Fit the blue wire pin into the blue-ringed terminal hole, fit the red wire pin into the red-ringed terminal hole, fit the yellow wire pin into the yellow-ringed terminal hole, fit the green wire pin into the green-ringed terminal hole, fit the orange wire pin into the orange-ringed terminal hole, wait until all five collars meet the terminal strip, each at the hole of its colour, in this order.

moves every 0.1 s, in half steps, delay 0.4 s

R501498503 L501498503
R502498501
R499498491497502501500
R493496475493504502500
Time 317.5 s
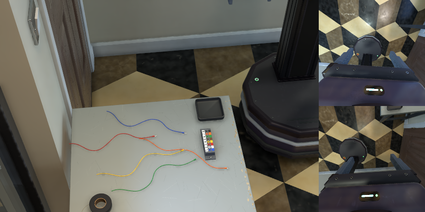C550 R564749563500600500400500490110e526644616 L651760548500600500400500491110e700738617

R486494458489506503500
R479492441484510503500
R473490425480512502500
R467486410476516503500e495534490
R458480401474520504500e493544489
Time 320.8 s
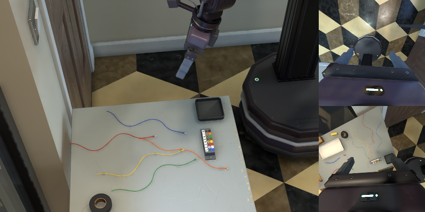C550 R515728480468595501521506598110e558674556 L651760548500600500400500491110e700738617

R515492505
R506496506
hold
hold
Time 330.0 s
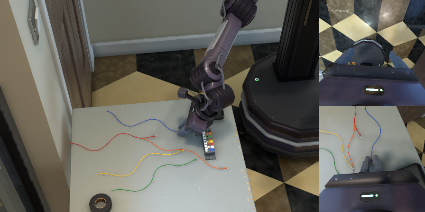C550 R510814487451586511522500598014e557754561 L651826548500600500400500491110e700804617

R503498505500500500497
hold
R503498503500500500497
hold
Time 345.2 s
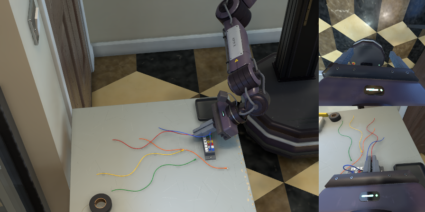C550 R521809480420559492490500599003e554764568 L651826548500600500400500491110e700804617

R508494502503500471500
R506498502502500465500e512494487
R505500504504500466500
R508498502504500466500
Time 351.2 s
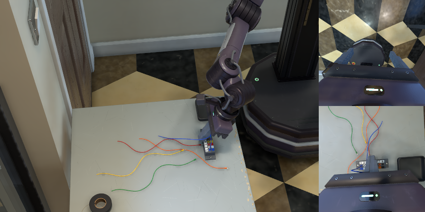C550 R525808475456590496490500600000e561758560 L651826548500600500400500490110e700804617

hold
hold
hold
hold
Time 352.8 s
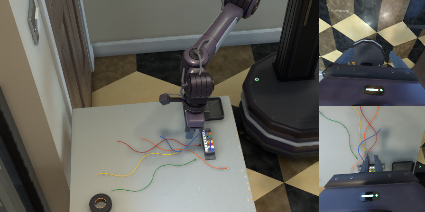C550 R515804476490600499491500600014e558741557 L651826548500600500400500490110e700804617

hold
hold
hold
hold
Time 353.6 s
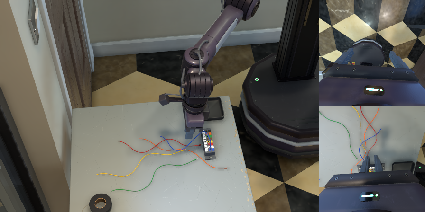C550 R515804476489599499491500600014e558742557 L651826548500600500400500491110e700804617

R509506511498494512500
R517516518495490524500
R521526515495488528500
R522528503495488528500
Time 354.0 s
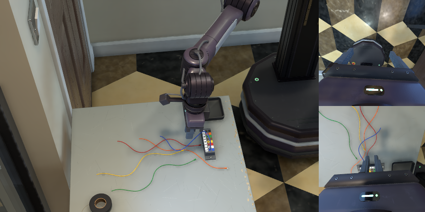C550 R516804476489599499491500600014e558743557 L651826548500600500400500491110e700804617

R526526485498492520500
R520522475498496512500
R512518481498498506500
R506516494
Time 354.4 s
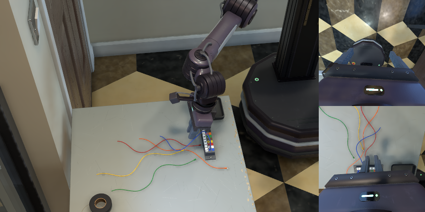C550 R518808478473596495483500599014e558758562 L651826548500600500400500490110e700804617

hold
R503500503
hold
hold
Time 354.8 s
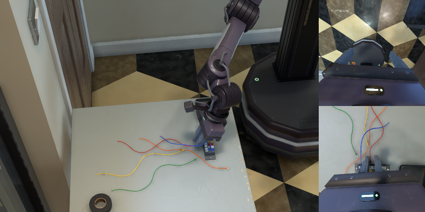C550 R522814473465593493480500598014e560758561 L651826548500600500400500490110e700804617

hold
R503498503500500500497
hold
hold
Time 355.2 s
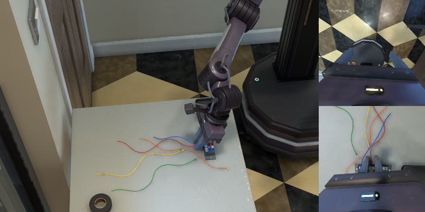C550 R522814473465593493480500598014e560759561 L651826548500600500400500491110e700804617

R503498505500500500497
R503498505500500500497
hold
R501498504500500500497
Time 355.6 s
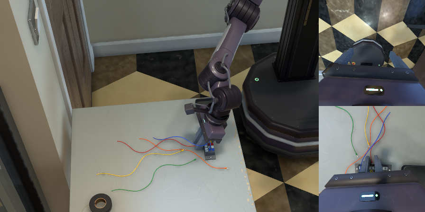C550 R522814473465593493480500598014e560758561 L651826548500600500400500490110e700804617

hold
R501498503500500500497
hold
hold
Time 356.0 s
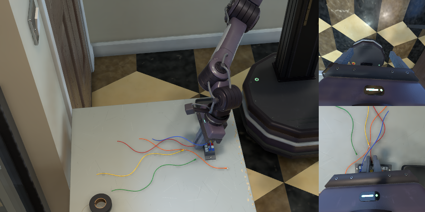C550 R522814473465593493480500598004e560759561 L651826548500600500400500490110e700804617

R503498505500500500506
hold
hold
hold
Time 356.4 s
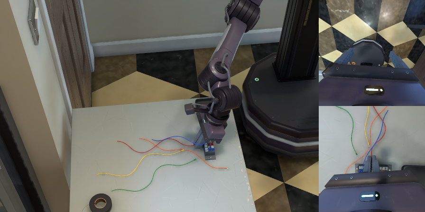C550 R522814473465593493480500598003e560758561 L651826548500600500400500491110e700804617

hold
hold
R499492504498504512500
R499486504497508524500
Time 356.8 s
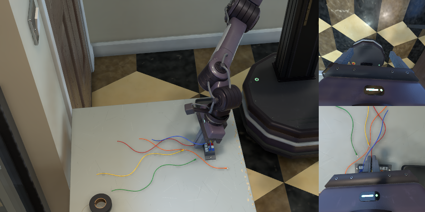C550 R522814473465593493480500598003e560759561 L651826548500600500400500491110e700804617

R500482506495508530500
R501480509495508530500
R501482511495510528500
R501484511496508526500
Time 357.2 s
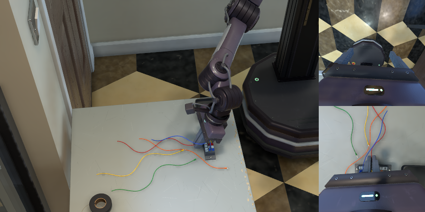C550 R521814473459591493482499598003e560761562 L651826548500600500400500491110e700804617

R504490508497504516500
R507494504498502506500
R507498504
R509498505
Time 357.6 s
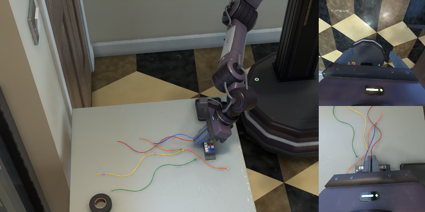C550 R521810475440580494489500599003e558765565 L651826548500600500400500490110e700804617

R511492504
R516488503501500496500
R514490502501500484506
R511494504503498471506
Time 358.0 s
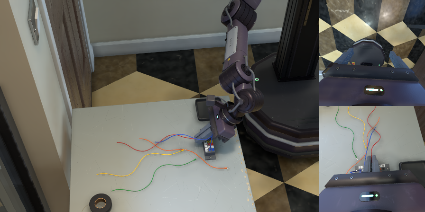C550 R522810475436576494490500600003e558765566 L651826548500600500400500491110e700804617

R508498502503498463500
R510498503503500463500e512472474
R514494502503500478500
R514490502
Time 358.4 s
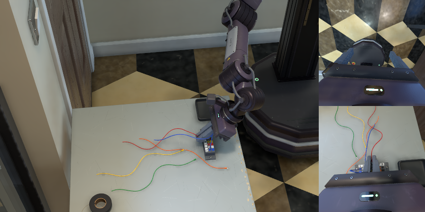C550 R523809476442581495491500600004e560765565 L651826548500600500400500490110e700804617

R512490502
R510492503
R508494502
hold
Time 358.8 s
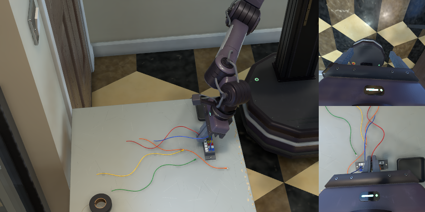C550 R524808476459591497491499600004e561762561 L651826548500600500400500490110e700804617

hold
hold
hold
hold
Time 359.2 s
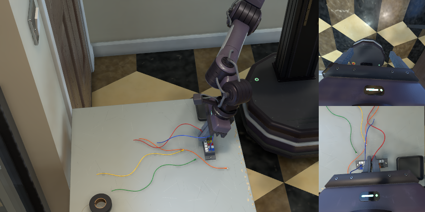C550 R525808475459591496491500600003e562762561 L651826548500600500400500490110e700804617

hold
R499496504
hold
hold
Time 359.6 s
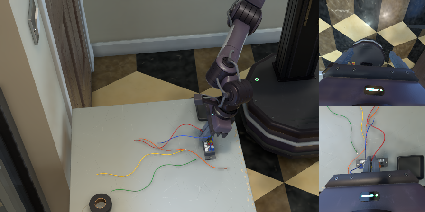C550 R526808475459591496490500600003e562762561 L651826548500600500400500490110e700804617

R501498503
hold
hold
R505496504
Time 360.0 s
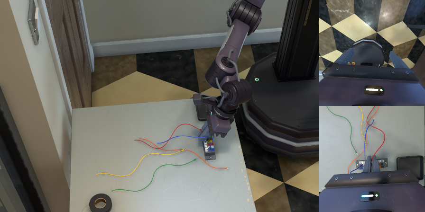C550 R525808475459591496490500600003e562762561 L651826548500600500400500491110e700804617

R507496504
hold
hold
hold
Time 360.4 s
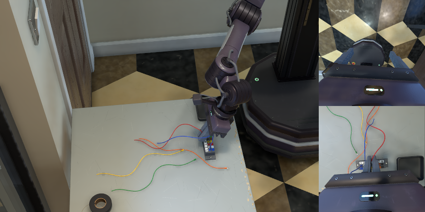C550 R525808475459591496490500600003e562762561 L651826548500600500400500491110e700804617

hold
hold
R506496502
hold
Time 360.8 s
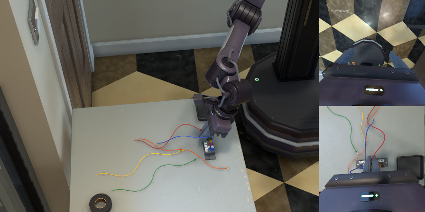C550 R525808475459591496490500600003e562762561 L651826548500600500400500490110e700804617

R503498503
hold
hold
R499486504
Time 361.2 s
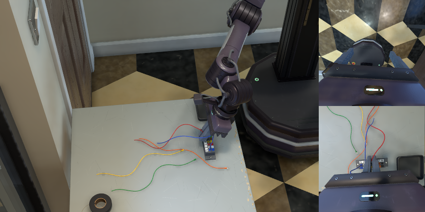C550 R526807475459591496490500600003e562762561 L651826548500600500400500491110e700804617

R499478502
R511478493
R523488486
R525496487
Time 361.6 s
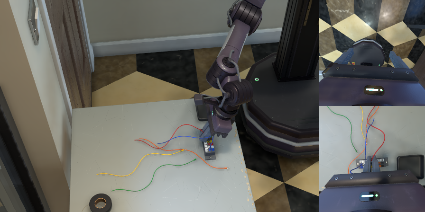C550 R526808475459591497490500600003e562762561 L651826548500600500400500490110e700804617

R519504491
R511504497
R506498500498498499500
hold
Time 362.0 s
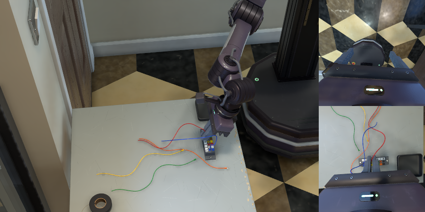C550 R528804473459591497491500600003e564760559 L651826548500600500400500491110e700804617

hold
R501498504
hold
hold
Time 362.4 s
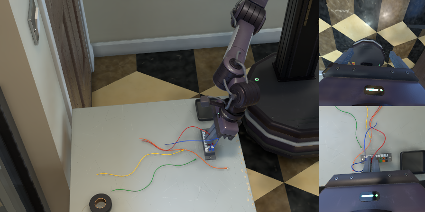C550 R530805471460591496490500599003e564760558 L651826548500600500400500491110e700804617

hold
R503500503500502500504
R503502503
R503504503
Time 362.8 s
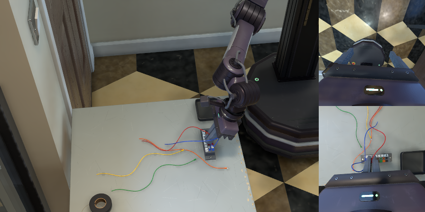C550 R530805471460591496490500599003e564760559 L651826548500600500400500490110e700804617

R503506503
R501506504
R503504505
R503504503
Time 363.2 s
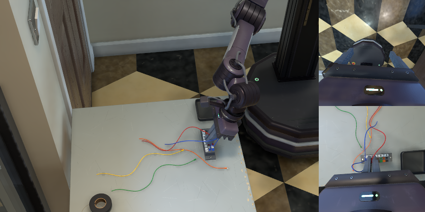C550 R530806471460591496491500600003e564760558 L651826548500600500400500491110e700804617

R503506503
hold
hold
R504502501
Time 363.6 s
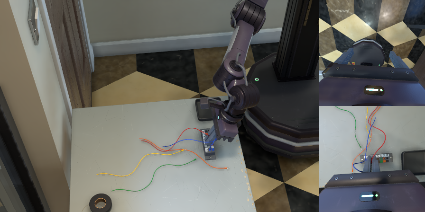C550 R530808471460591496491500600003e564760559 L651826548500600500400500491110e700804617

R506500502
hold
R503502503
R503504503
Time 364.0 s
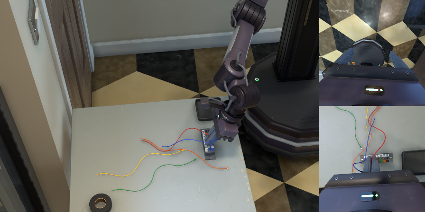C550 R530808471459591496491500600003e564760559 L651826548500600500400500491110e700804617

R503506503
hold
hold
R503500503500500500506
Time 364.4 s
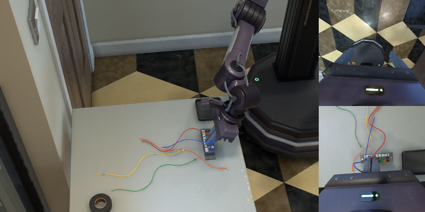C550 R530808471459591496491500600003e564760559 L651826548500600500400500490110e700804617

R501494503
R499492504501498496500
R496492505500498492500
R496492505500500494500
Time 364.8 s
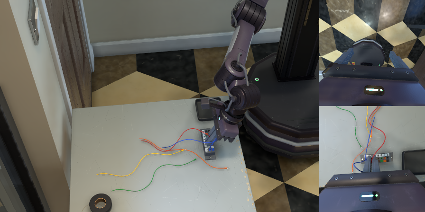C550 R530808471459591496491500600003e564760559 L651826548500600500400500490110e700804617

hold
hold
hold
hold
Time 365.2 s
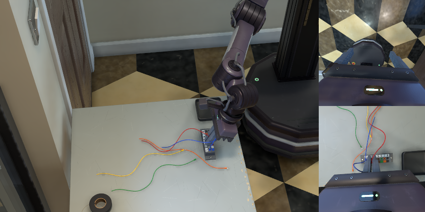C550 R529807471463593496490500599003e564759558 L651826548500600500400500490110e700804617

hold
hold
R503500503
R503502503
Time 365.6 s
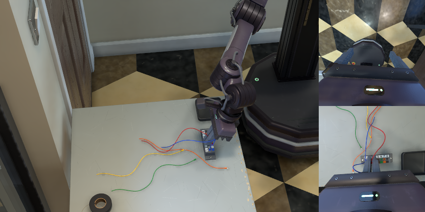C550 R529807471463593496490500600003e564759558 L651826548500600500400500491110e700804617

hold
R501498504
hold
hold
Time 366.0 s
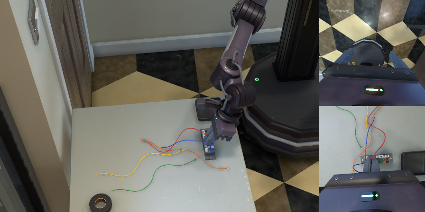C550 R529807471463593496490500600003e564759558 L651826548500600500400500491110e700804617

hold
R503500503500500500504
R503502505
R503504503
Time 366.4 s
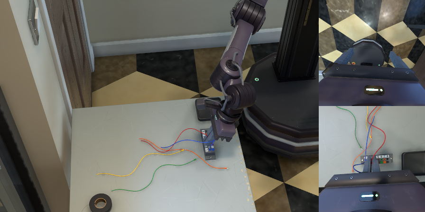C550 R529807471463593496490500600003e564759558 L651826548500600500400500490110e700804617

R503506503
R503506503
R503506503
hold
